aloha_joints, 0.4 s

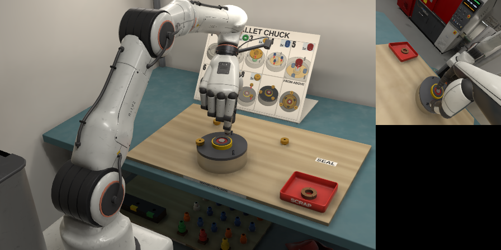R joints -1 38 70 -61 137 112, 591 -40 120, 0 1 -100, -95 -30 0, 22, tips 22 36 176, 22 97 178, 9 61 105, -14 57 94, -30 56 85. Torso joints 481. Base. Camera -450 -595 776, 72 49 -49, 53 -85 -6
[-0.026, 0.667, 1.227, -1.065, 2.388, 1.963, 0.16, 0.022, 0.036, 0.176, 0.022, 0.097, 0.178, 0.009, 0.061, 0.105, -0.014, 0.057, 0.094, -0.030, 0.056, 0.085, 0.481, 0.000, 0.000, 0.000]

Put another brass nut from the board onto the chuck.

[-0.042, 0.675, 1.218, -1.189, 2.166, 1.678, 0.16, 0.021, 0.036, 0.176, 0.021, 0.097, 0.178, 0.009, 0.061, 0.105, -0.014, 0.057, 0.093, -0.030, 0.055, 0.084, 0.481, 0.000, 0.000, 0.000]
